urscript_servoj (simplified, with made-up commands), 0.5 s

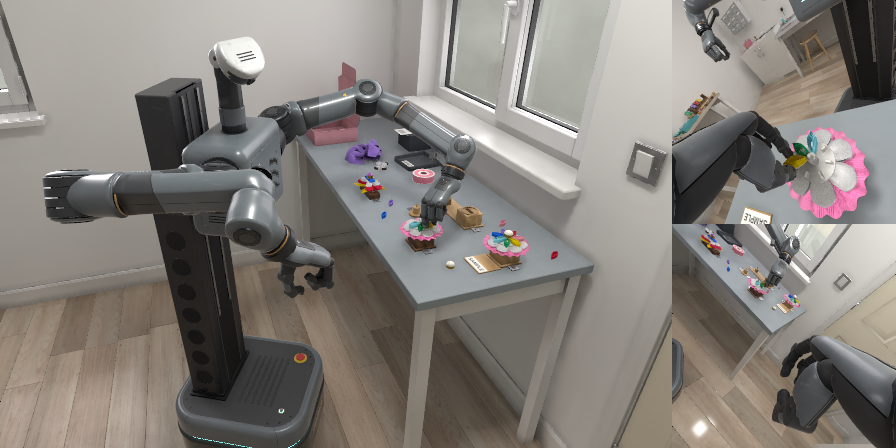R joints 89 147 -81 135 136 -64 -40, 343 -405 203, -1 0 -100, 74 67 -1, 8, tips 17 29 108, 25 63 109, 6 44 75, -13 40 67. L joints 97 53 -113 69 -23 74 72, 568 106 91, 0 0 -100, 49 87 0, 2, tips 17 -34 124, 25 -59 125, 6 -45 63, -14 -43 56. Torso joints 529. Base. Camera 546 -1099 757, -18 85 -49, 98 20 -1
right: servoj([1.5567, 2.5584, -1.4194, 2.3535, 2.3724, -1.1175, -0.6950])
right: rq_move(235)
right: set_thumb([0.017, 0.029, 0.108])
right: set_index([0.025, 0.063, 0.109])
right: set_middle([0.006, 0.044, 0.075])
right: set_ring([-0.013, 0.040, 0.067])
left: servoj([1.6892, 0.9215, -1.9724, 1.2049, -0.3996, 1.2859, 1.2575])
left: rq_move(250)
left: set_thumb([0.017, -0.034, 0.124])
left: set_index([0.025, -0.059, 0.125])
left: set_middle([0.006, -0.045, 0.063])
left: set_ring([-0.014, -0.043, 0.056])
set_torso([0.529])
set_base([0.000, 0.000, 0.0000])

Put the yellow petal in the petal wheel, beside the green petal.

right: set_index([0.026, 0.063, 0.109])
right: set_ring([-0.013, 0.040, 0.066])
left: servoj([1.6796, 0.9044, -1.9705, 1.1908, -0.4053, 1.3002, 1.2300])
left: rq_move(255)
left: set_thumb([0.018, -0.042, 0.122])
left: set_index([0.024, -0.052, 0.123])
set_base([0.000, 0.000, -0.0002])
